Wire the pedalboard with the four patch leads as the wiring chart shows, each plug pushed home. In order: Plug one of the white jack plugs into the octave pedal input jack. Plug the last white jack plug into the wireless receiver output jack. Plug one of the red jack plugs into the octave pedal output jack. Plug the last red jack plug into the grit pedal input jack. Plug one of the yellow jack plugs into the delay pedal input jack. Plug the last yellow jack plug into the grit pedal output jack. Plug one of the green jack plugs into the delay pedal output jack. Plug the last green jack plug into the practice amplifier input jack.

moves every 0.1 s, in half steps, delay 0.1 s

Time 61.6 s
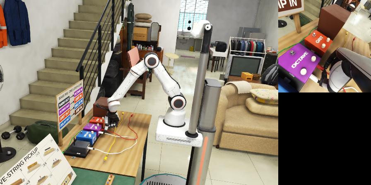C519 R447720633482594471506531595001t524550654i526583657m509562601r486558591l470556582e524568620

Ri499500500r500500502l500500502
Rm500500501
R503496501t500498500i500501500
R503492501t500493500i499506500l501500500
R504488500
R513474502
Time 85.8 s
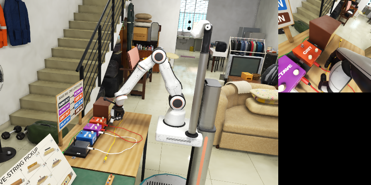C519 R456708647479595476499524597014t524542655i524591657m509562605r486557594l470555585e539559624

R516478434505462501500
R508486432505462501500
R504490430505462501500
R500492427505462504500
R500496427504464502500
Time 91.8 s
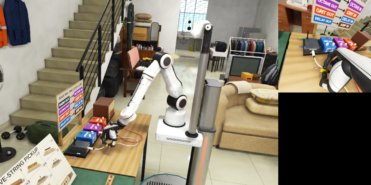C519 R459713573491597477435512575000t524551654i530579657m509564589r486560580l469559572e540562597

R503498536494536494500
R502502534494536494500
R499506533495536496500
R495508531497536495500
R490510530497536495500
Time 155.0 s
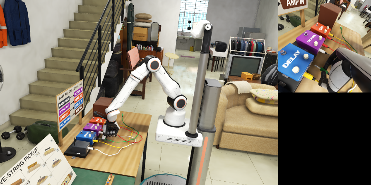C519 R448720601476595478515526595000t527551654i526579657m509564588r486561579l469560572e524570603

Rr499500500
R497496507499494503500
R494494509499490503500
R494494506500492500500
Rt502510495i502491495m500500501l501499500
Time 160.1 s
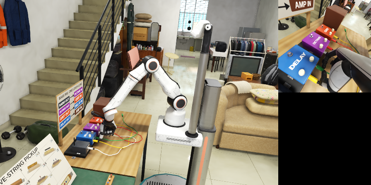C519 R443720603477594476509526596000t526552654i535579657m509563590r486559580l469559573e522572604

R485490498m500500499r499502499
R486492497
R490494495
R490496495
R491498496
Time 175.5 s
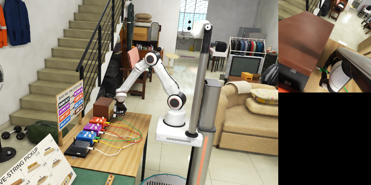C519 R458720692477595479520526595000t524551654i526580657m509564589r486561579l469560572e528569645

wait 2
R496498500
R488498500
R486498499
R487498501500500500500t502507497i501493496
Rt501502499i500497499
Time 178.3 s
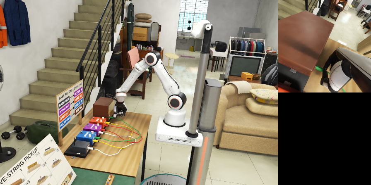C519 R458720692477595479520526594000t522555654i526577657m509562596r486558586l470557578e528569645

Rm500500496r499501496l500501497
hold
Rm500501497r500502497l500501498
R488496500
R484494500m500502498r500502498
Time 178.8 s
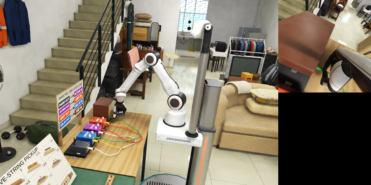C519 R457720692477595479520526594000t522555654i526577657m509562591r486559581l469559573e528570645

R486494499
R491496496
R491498496
R489500497
R491502501
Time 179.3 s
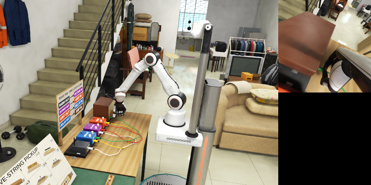C519 R457720692477595479521526594000t522556654i526577657m509564589r486561579l469560572e527570645

R490500503
R490498503
R490496503
R491494501
R492494498
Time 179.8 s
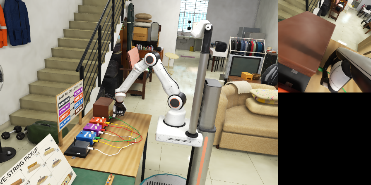C519 R457720692477595479520526594000t522555654i526576657m509564589r486561579l469560572e527570645

R496496498
R502500499
R503500498
R503500498
R499500498
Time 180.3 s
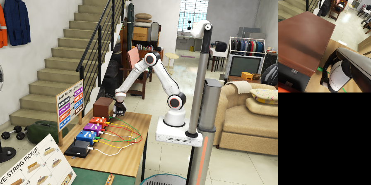C519 R457720692476595479520526594000t523555654i527577657m509564589r486561579l469560572e528570645

R496500500
Rt503512494i502488492m500499504r500499502l501499502
Rt502502498i500499497m500497510r500497509l501498503
R499500498t501495501i499507500m500496511r500498508l501497510
R502500499t501494501i499508500m500500511r500499505
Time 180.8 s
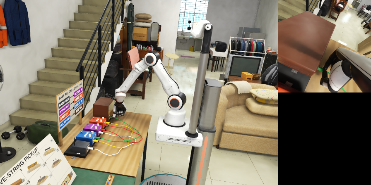C519 R457720692477595479520526594000t523555653i526577656m509562593r486559583l469558574e527570645

Rt502494502i499507501r500500503l500499506
Rt501497501i500502501m499502505r500500503l500500503
Ri500499500r500500503
Rm500500501r500500503l501499501
Rt500498500i500501500r500500503
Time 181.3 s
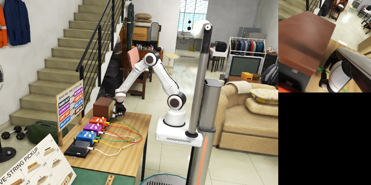C519 R457720692477595479520526594004t525548655i525585657m509562605r486558591l469556584e527570645

R500498500t500493500i499507500r500499502
R502494499t500498500i500502500
R509476499t500494500i499506500
R520456498t499491500i499509499
R534440498t499489501i499510499
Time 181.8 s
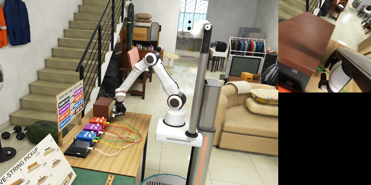C519 R457718692477595479520526594010t525544655i525589657m509562605r486557593l470555584e529569644

R544434499
R555432502t499497499i499503500
R562434502t500499499
R568438504t500500499
R571444506
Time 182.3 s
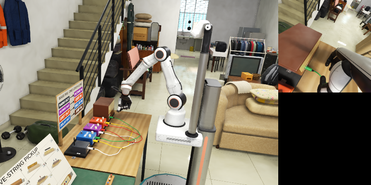C519 R469701692476595479520526595026t523533655i523600656m509562605r486557593l470555584e546558638

R570450507
R565458507
R555466506
R543476505
R524486504
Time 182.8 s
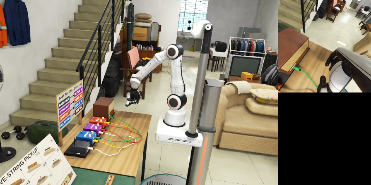C519 R487688693476595479520526595026t524533654i523600656m509562605r486557593l470555584e565552630

hold
hold
hold
hold
hold
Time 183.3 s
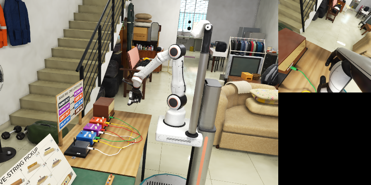C519 R490686694477595479520526594026t524533654i523600656m509562605r486557593l470555584e568551628

hold
hold
R501500502
hold
hold
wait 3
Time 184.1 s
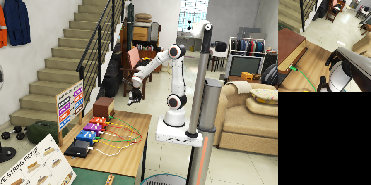C519 R490686694477595479520526594026t524533654i523600656m509562605r486557593l470555584e567551628

hold
hold
hold
hold
hold
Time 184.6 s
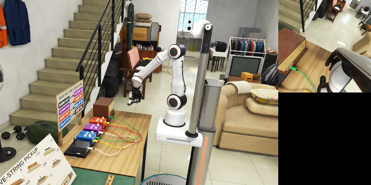C519 R490686694477595479520526594026t524533654i523600656m509562605r486557593l470555584e567551628

done
